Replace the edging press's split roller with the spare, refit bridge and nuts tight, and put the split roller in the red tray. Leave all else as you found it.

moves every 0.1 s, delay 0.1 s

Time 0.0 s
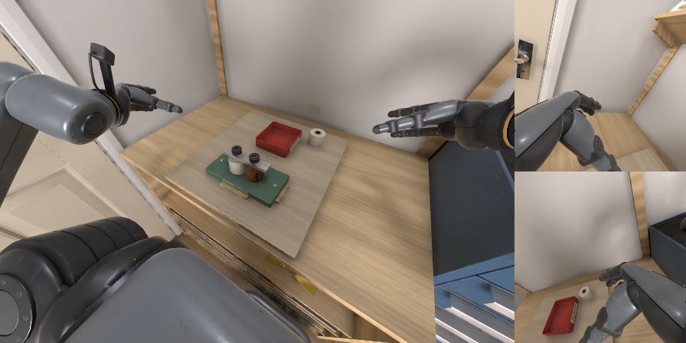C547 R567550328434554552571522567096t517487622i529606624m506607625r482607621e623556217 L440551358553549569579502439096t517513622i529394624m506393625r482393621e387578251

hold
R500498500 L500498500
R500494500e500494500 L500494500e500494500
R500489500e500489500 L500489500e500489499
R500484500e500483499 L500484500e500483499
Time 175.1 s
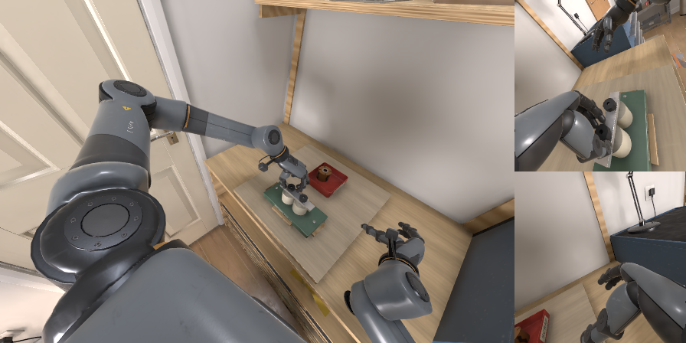C547 R590619303504559581600501495085t517496624i528597625m506597624r487540567e586614183 L533628349500600500402501520031t517477624i526430625m506429624r487459567e432546336

Lt500500499i499506500m500506500
L500500500500501500500i500501500m500506500
L500500500m500506500
L499500500500504500500t501493499i500506499m500502499
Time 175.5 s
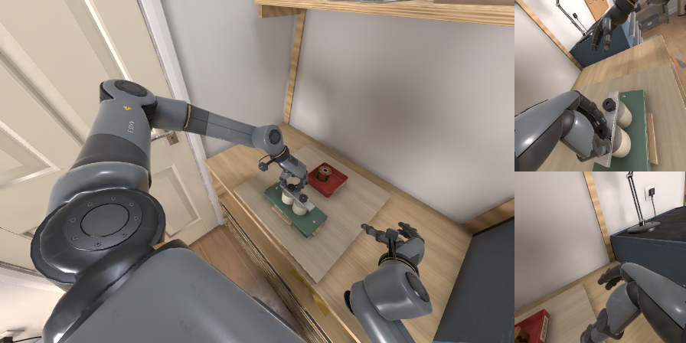C547 R590619303504559581600501495085t517496624i528597625m506597624r487540567e586614183 L533628349500600500402500521024t517476624i525435625m506436625r487459567e433546336

L499500500500512500500t502482496i499511497m500506496r500500497
L499501500500531500500t502477494i499514496m500509495
L500500500500549500500t502479494r500500497
L500500500500558500500t502478493i499515495m500510495r500500497
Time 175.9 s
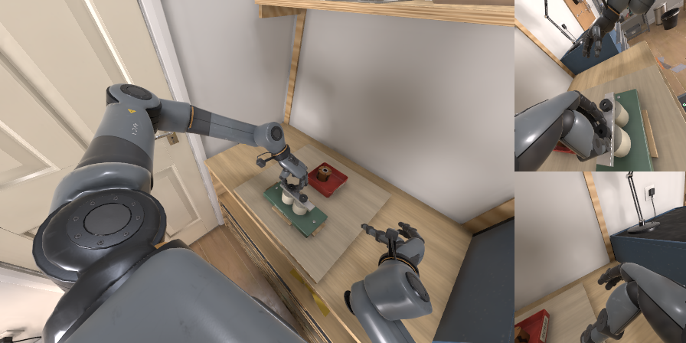C547 R590619303504559581600500495085t517496624i528597625m506597624r487540567e586614183 L533628349500600500410500543021t517473623i525435625m506436624r487459565e435549337

L500500500500560500500t503476492i499516495m500511495r500500497
L501500500500560500500t503473490i499517494m500513494r500500497e554507506
L501500500500559500500t503472490i499518494r500500497
L501500500500559500500
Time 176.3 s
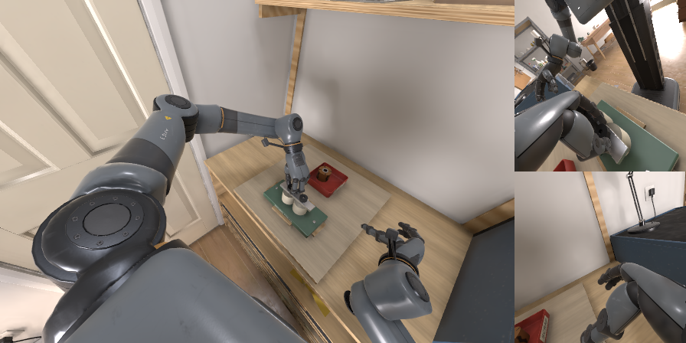C547 R590619303504559581600500495085t517496624i528597625m506597624r487540567e586614183 L533628349501600500476500597020t517472623i525435625m506437624r487459561e455555341

L501500500500560501500r500499497
L502500499501560501500e543489494
L502500499501560500500
R500500499 L501500499500560500500r500499499
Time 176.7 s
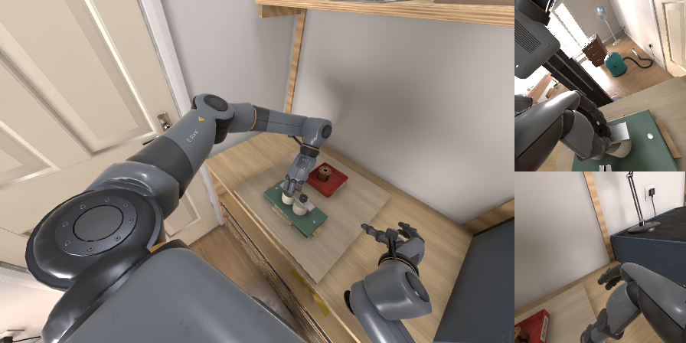C547 R590619303504559581600500495085t517496624i528597625m506597624r487540567e586614183 L533629349500600500560500580020t517472623i525435625m506437624r487459558e475554340

L501500499500560500500
L501500499500560500500
L501500499501560500500
L501500499501560500500e493472499
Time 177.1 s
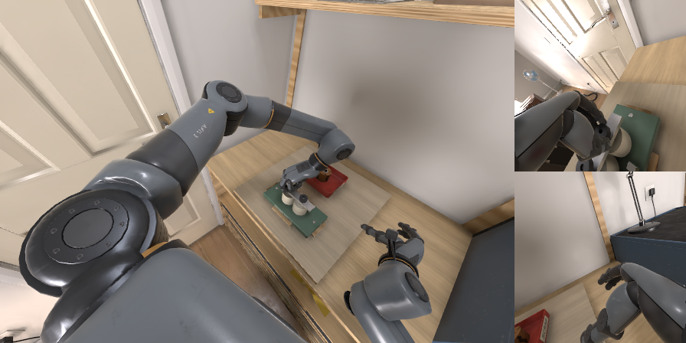C547 R590620303504559581600501495085t517496624i528597625m506597624r487540567e586613182 L533629349500600499600500503020t517472623i525435625m506437624r486458557e481546338

L501500499500561500500
L501500500499561500500
L500500500499560499500
L500500499499560499500
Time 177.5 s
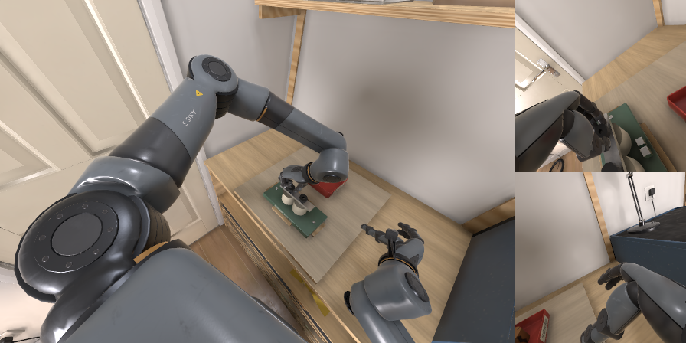C547 R590620303504559581600501495085t517496624i528597625m506597624r487540567e586613183 L533629349499600500564500424020t516472623i525435625m506437624r486458557e476535338

L500500499500560499500e461479498
L500500499499559500500
L500500499499558500500
L499500499499554500500
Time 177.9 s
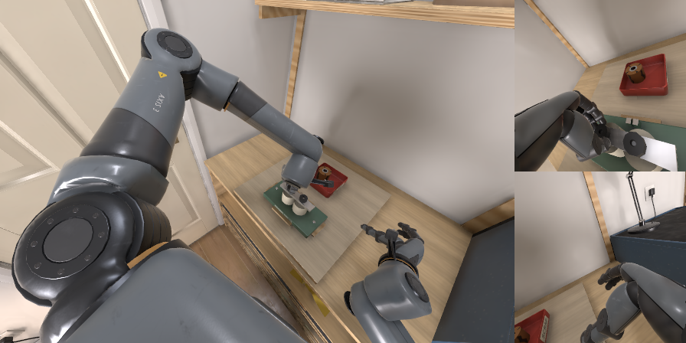C547 R590620303504559581600501495085t517496624i528597625m506597624r487540567e586613182 L533629349500600500480500402020t516472623i525435625m506437624r486458557e459527338

L499500498499550500500e473489492
R500500500 L499500499499537499500
L499499499500518499500
Lt505472490
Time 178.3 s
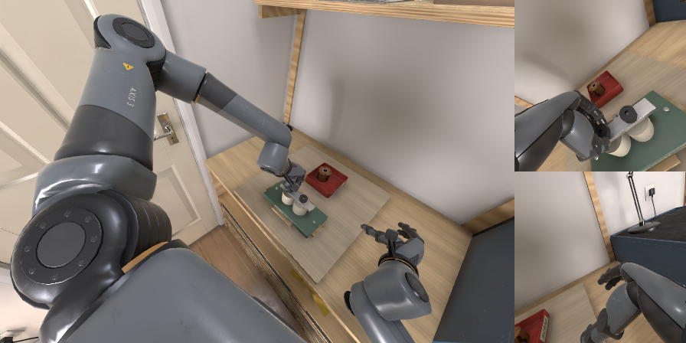C547 R590620303504559581600501495085t517496624i528597625m506597624r487540567e586613182 L533629349500600500421500439020t516472623i525435625m506437624r486458557e447522335

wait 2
Lt502486496i499510497m500507497
Lt499500500i500501500m500501500
L500499499499498500500t500501500i500499500m500499500
L500500499499497500500t500501500i500499500m500499500
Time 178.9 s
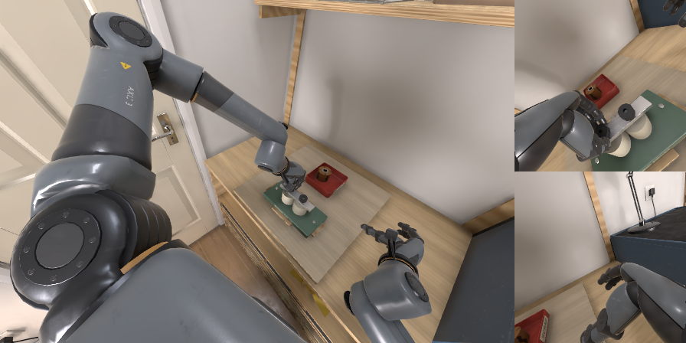C547 R590620303504559581600501495085t517496624i528597625m506597624r487540567e586614182 L533629349500600501418501443021t516473623i525434625m506436625r486458557e446522334

L500500500500494501500t500502500i500498500m500499500
L500500500500488501500t500503500i500498500m500498500
L500500499500470501500t501506500i501494499m500494499r500501504
L500500500500452500500t501503500i500496499m500493499r500501505e525509507
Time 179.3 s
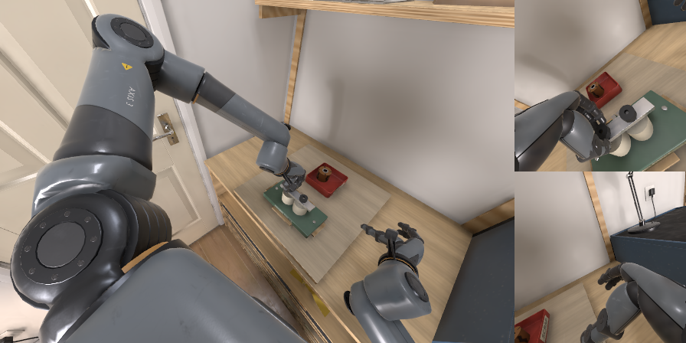C547 R590620303504559581600500495085t517496624i528597625m506597624r487540567e586614183 L533629349500600500424500436026t516475623i525432626m506433625r486458557e447523335

L502500501501444500500m500496500r500501505
L503500501502442500500r500501505
R501500500 L501501500501442501500m500501500r500501505
L500500500501442501500
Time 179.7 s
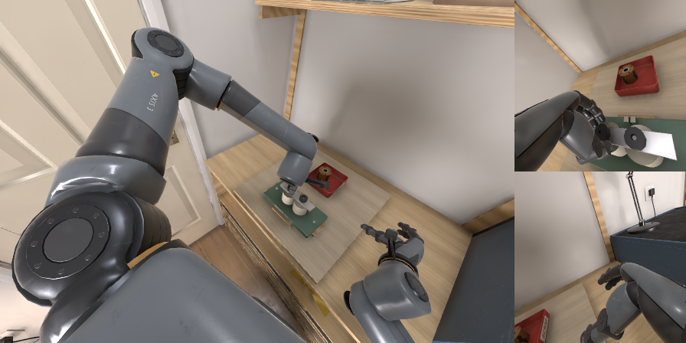C547 R590620303504559581600500495085t517496624i528597625m506597624r487540567e586614183 L533629349501600500490500400034t517479623i526428625m506427625r487459563e460528338

L500500500501442501500e540517499
L499500499500442501500i500501500
L500500499500442501500
L500501500500443500500
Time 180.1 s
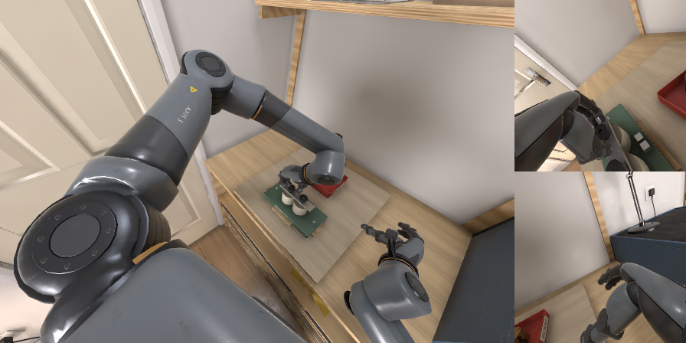C547 R590620303504559581600500495085t517496624i528597625m506597624r487540567e586614183 L533629349500600500570500428034t517478623i526428625m506428624r487460566e476536338

L500501500501444500500
L499500500500443500500
L500500500500443500500
L500500501500444500500
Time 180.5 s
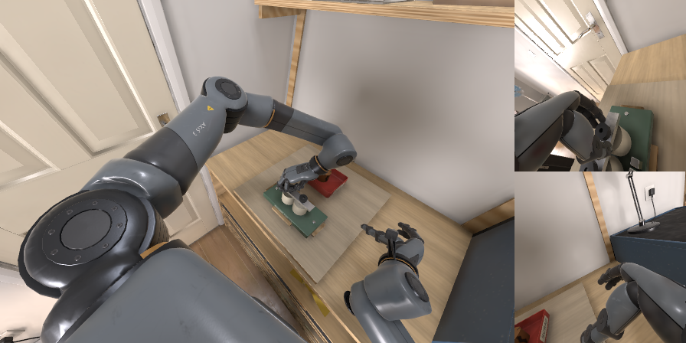C547 R590620303504559581600501495085t517496624i528597625m506597624r487540567e586614182 L533629349500600500600500507034t517478623i526429625m506428624r487460566e481547338

L499500501501444500500
L499500501501443500500
L499500500500443500500
L499500500500443500500e461506505
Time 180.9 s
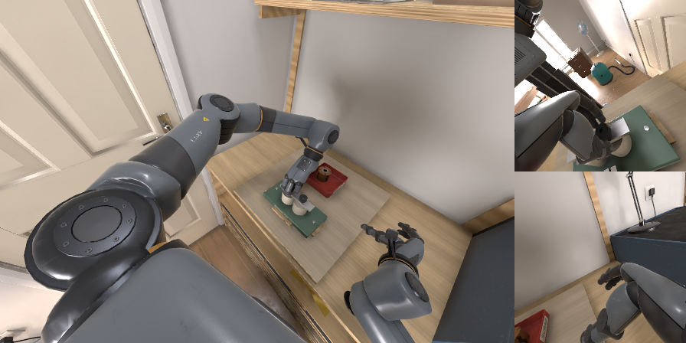C547 R590620303504559581600501495085t517496624i528597625m506597624r487540567e586613182 L533629349500600500560500580034t517478623i526429625m506428624r487460566e475555340

L499500500501443500500
L499500500501443499500
L499499499501443499500
L499499499501447499500
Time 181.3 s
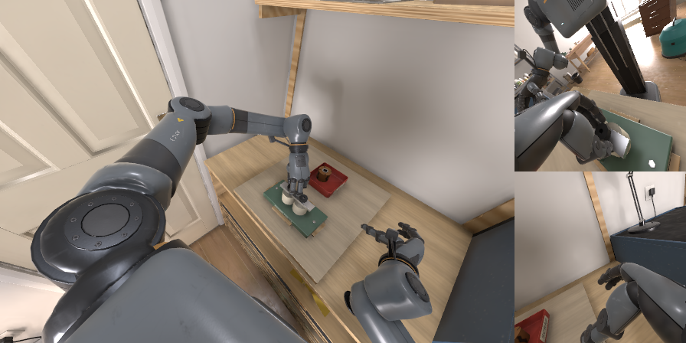C547 R590620303504559581600501495085t517496624i528597625m506597624r487540567e586613182 L533629349499600500478500598033t517478623i526429625m506429624r487460566e456556341

L501499499500467499500
hold
hold
hold
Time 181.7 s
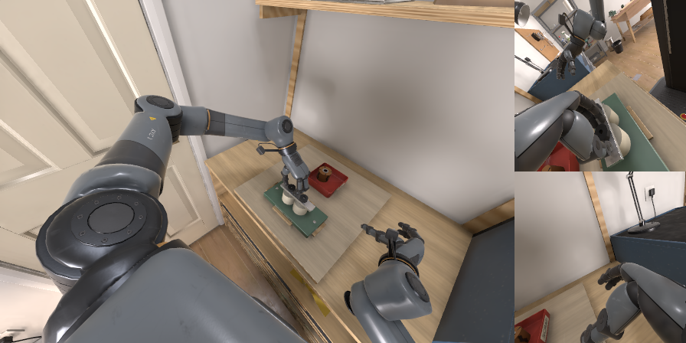C547 R590619303504559581600500495085t517496624i528597625m506597624r487540567e586614183 L533628349500600500433500574033t517478623i526429625m506429624r487460566e443555340

Lt500498500i500503500m500502500
Lt500496500i500505500m500504500
L499500500t500496500i500505500m500504500
Lt500496500i500505500m500504500
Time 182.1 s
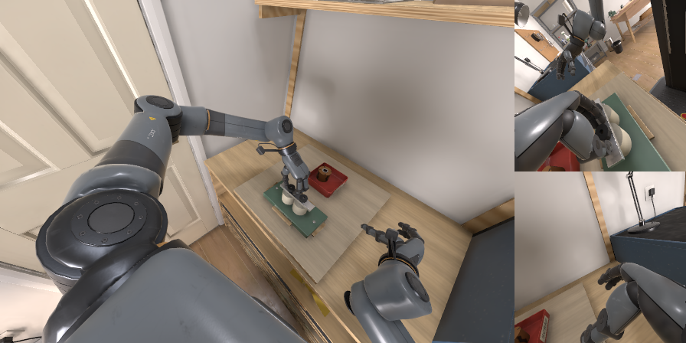C547 R590620303504559581600500495085t517496624i528597625m506597624r487540567e586613183 L533629349500600500434500575029t517477623i526431625m506431624r487460566e443555340

L500500500500501500500t500501500i500505500m500504500
L500500500500502500500i500501500m500504500
L500500500500505500500m500504500
L500500500500511500500m500504500
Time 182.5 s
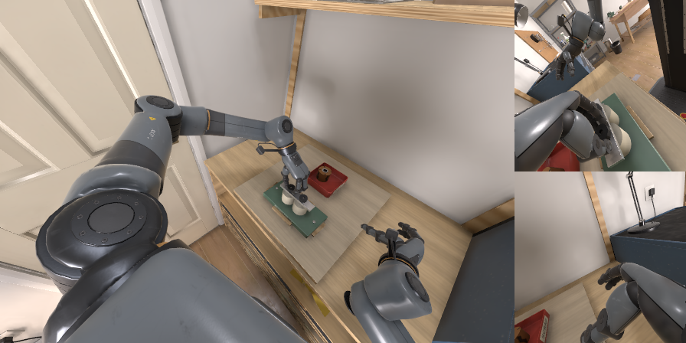C547 R590620303504559581600501495085t517496624i528597625m506597624r487540567e586614183 L533629349500600500435500576025t516476623i525435625m506435624r487460566e443555340

L500500500500529500500t501493499i500505499m500502499e526501504
L499501500500547500500t502484496i499510497m500505497r500500497
L500501501500555500500t502483496i499511497m500506497
L500500500500557500500t502482496i499512497m500508497r500500497
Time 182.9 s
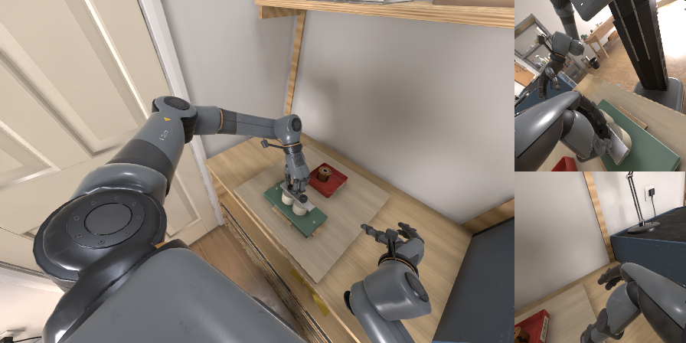C547 R590620303504559581600500495085t517496624i528597625m506597624r487540567e586614182 L533629349501600500471500596021t517474623i525435625m506437624r487460566e454556341

L500500500500557500500t502480494i499513496m500509496r500500497
L500500500500557501500t502477493i499515495m500510496r500500497
L500500500501557501500t502475491i499516494m500511495r500500497
L501500500501557500500t503473491i499517495r500500497
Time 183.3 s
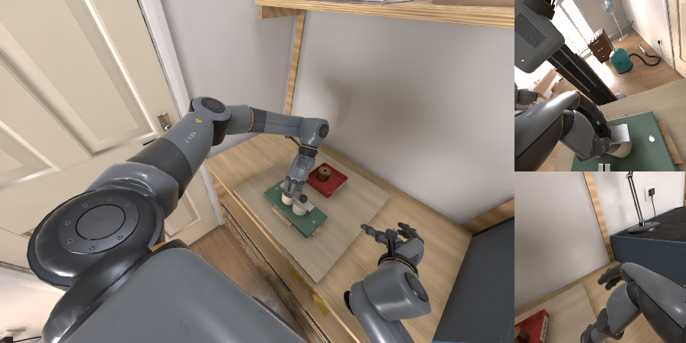C547 R590620303504559581600500495085t517496624i528597625m506597624r487540567e586614183 L533629349500600499553500585020t517473623i525435625m506438624r487460561e473556340

L501500500500557500500e516480496
L500500500500557500500i499517494m500512495r500499498
L501501500500557500500
L501501500500558500500
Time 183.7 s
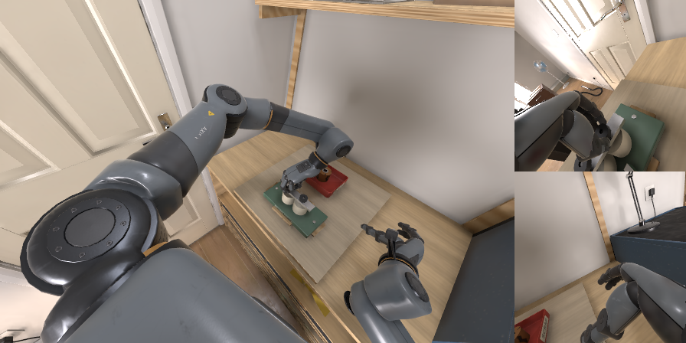C547 R590620303504559581600501495085t517496624i528597625m506597624r487540567e586614183 L533629349500600500599500515019t516472623i525435625m506438624r487459558e481548338

L501500500499558499500r500499499
L501500500499557499500
L501500500500557499500e479474500
L501500499500557500500
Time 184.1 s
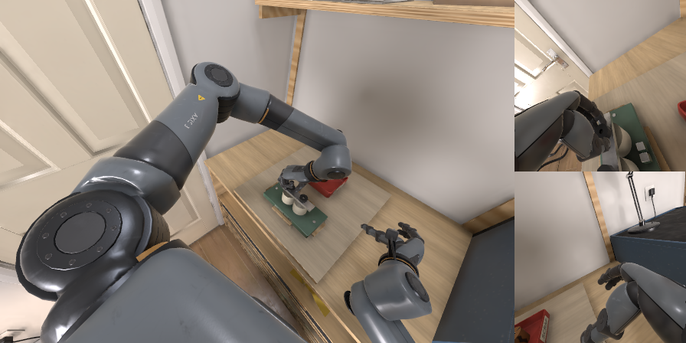C547 R590620303504559581600501495085t517496624i528597625m506597624r487540567e586614183 L533629349500600500576500435019t516472623i525435625m506438624r487458557e477538339

L501500499499557500500
L501500499499553500500
L501500499499533500500
L502500498500512500500
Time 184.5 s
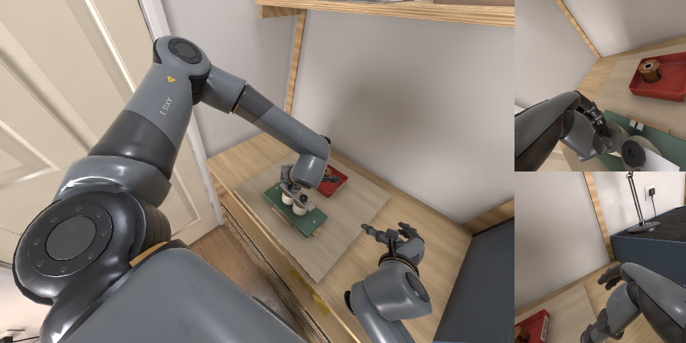C547 R590619303504559581600500495085t517496624i528597625m506597624r487540567e586613183 L533629349500600500502500400019t518473623i525435625m506439624r487458557e463529338

Lt499474490m500509495r500499499
hold
R501500499 L502500499499504500500
L502500499499523499500
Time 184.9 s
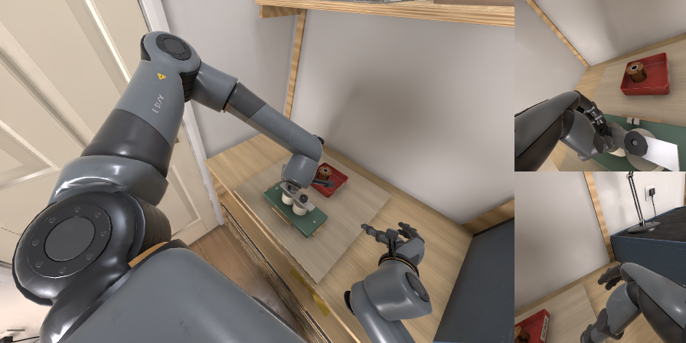C547 R590619303504559581600500495085t517496624i528597625m506597624r487540567e586614182 L533629349500600501492501400019t520472623i525434625m506439624r486457556e461528338

L502499499499539499500t497475491i499519494e472491495
L502499498500530500500
L503499498500512500500
hold
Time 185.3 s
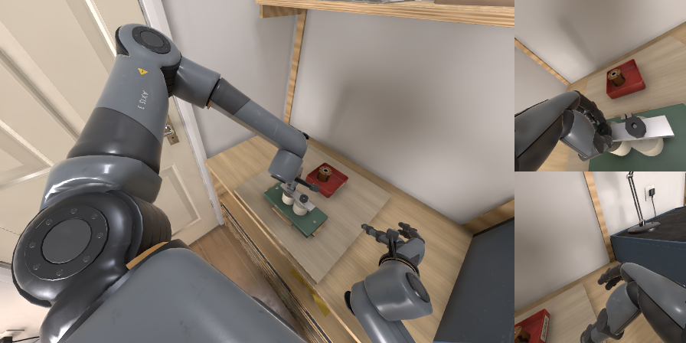C547 R590619303504559581600500495085t517496624i528597625m506597624r487540567e587613182 L533629349500600501455501411019t521471623i525434625m506439623r486457556e453525337

L503499498t495475490m500509496
Lt496481493i499515495m500507497
Lt498493498i500505499m500502499
Lt500501500i500499500m500499500
Lt500501500i500499500
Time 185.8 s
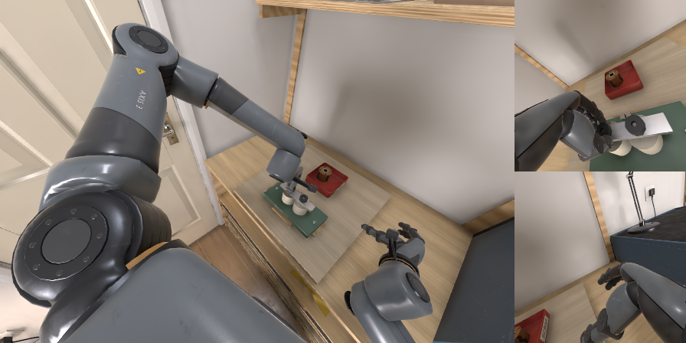C547 R590619303504559581600500495085t517496624i528597625m506597624r487540567e586613182 L533629349500600501453500412019t521472623i525434625m506439623r486457556e452525336

Lt499502500i500499500m500498500
R501500500 Lt499502500i500498500m500497500
L503497498t499505500i501495499m500492500r500501502
L503488498t498510500i501490499m500485500r500501505
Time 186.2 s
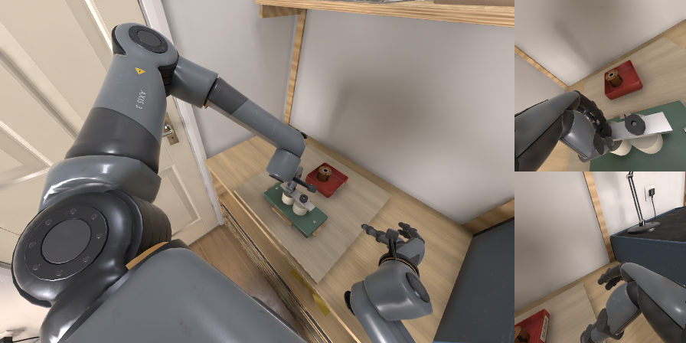C547 R590619303504559581600500495085t517496624i528597625m506597624r487540567e586613182 L533629349500600501453500412024t521475623i526431625m506437624r486457556e452525336

L499477501499498500500t497512501i501489500m500481500r500501505
R499500500 L489471508500492500500t497508500i501493500m500489500r500501505
L479471515500485500500t498504500m500497500r500501505
L469478524500478500500r500501505
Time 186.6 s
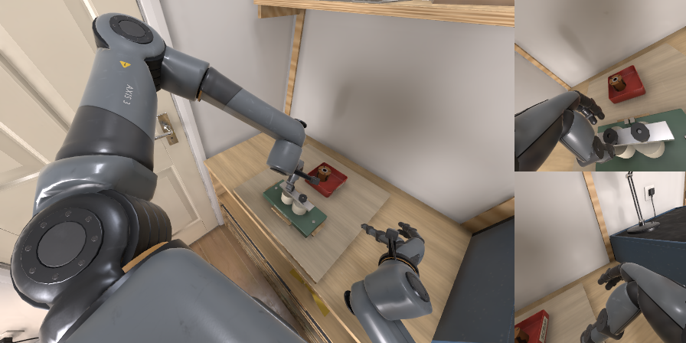C547 R590620303504559581600501495085t517496624i528597625m506597624r487540567e586614183 L531620350500600500457500410051t518486624i527420625m506418624r487458561e447522335

L463484529500474500500m500501501
L462488529500473500500t499500500
L466490527500475501500
L474492520500481501500e492497496
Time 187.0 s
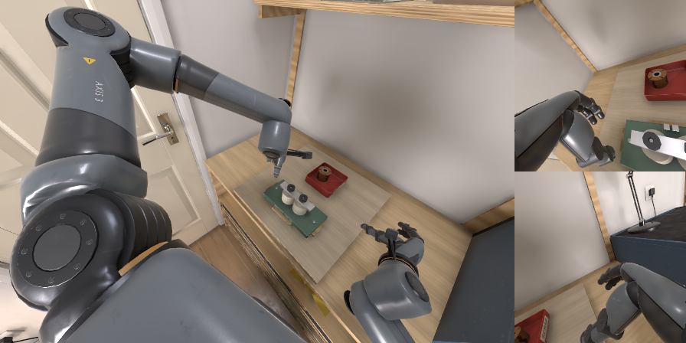C547 R590620303504559581600501495085t517496624i528597625m506597624r487540567e586614183 L517612361501600500491500400051t517487623i527419625m506419625r487459566e436520331

L483495513500488501500
L492497506500494501500
L498499502
R500500499
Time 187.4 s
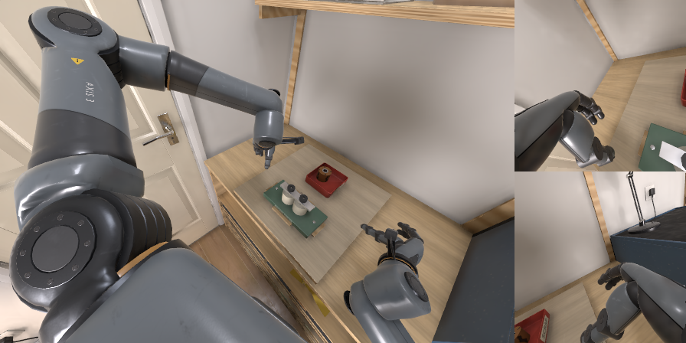C547 R590620303504559581600500495085t517496624i528597625m506597624r487540567e586614183 L508610368500600500512500401051t517487623i527419625m506419625r487459566e433520330

hold
hold
hold
hold
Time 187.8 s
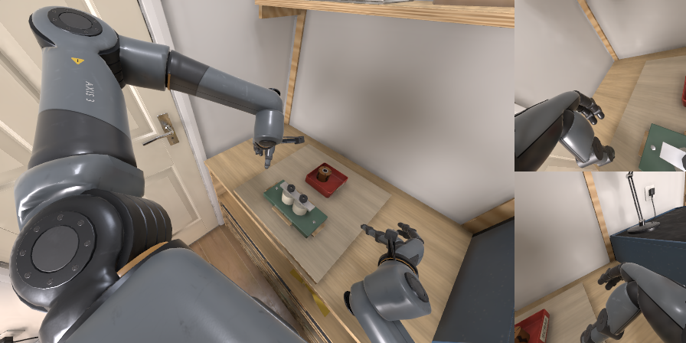C547 R590620303504559581600501495085t517496624i528597625m506597624r487540567e586614182 L508610368500600500512500401051t517487623i527419625m506419625r487459566e433520330

hold
hold
hold
hold
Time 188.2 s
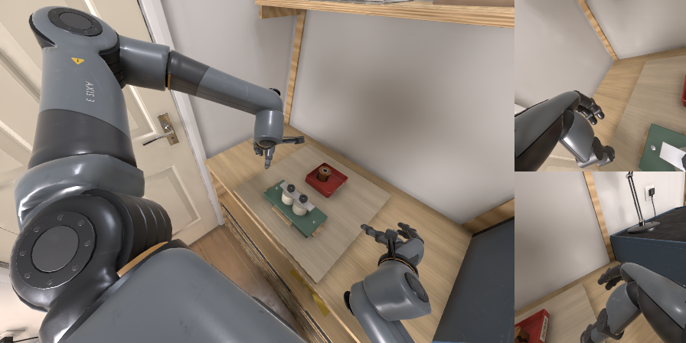C547 R590620303504559581600501495085t517496624i528597625m506597624r487540567e586614182 L508610368500600500512500401051t517487623i527419625m506419625r487459566e433520330

done
